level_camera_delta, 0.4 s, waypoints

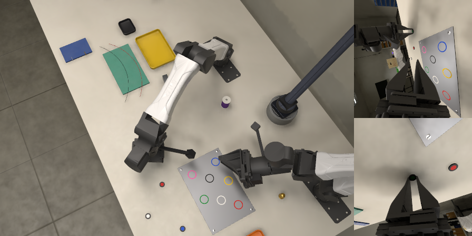R -56 1072 314, -16 99 0, 2 0 -100, 17. L 149 990 287, -91 42 -4, 42 88 -21, 17. Camera 1085, 0 92 40, 100 0 0

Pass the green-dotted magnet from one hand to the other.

R518484498499508489497 L496502502503499500500
